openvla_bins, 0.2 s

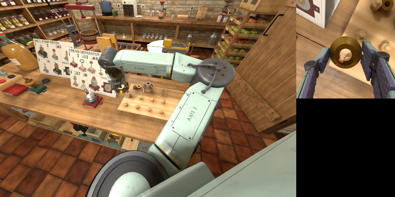R -166 -56 614, -6 40 92, 98 -16 13, 56. Base. Head -22 48. Camera 557, 0 -67 -74

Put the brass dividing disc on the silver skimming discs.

91 122 123 128 122 122 107 128 128 128 128 128
